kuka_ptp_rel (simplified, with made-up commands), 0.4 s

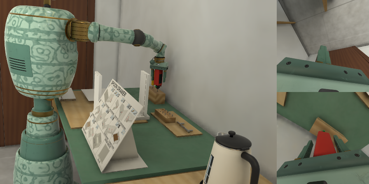R joints 90 43 -109 47 126 -82 19, 582 -451 155, 5 -1 -100, -13 99 -1, 70. L joints 53 45 -48 71 96 -103 68, 532 378 104, 5 -7 -100, -35 93 -8, 0. Torso joints 394. Base. Camera -1220 -1302 644, 84 46 -28, 50 -86 7

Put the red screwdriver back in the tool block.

R: PTP_REL {A1 -1.71, A2 -1.53, A3 3.49, A4 -3.73, A5 0.05, A6 -3.53, A7 -16.55}
L: PTP_REL {A1 -0.01, A2 0.02, A3 0.00, A4 0.05, A5 0.00, A6 -0.01, A7 0.04}
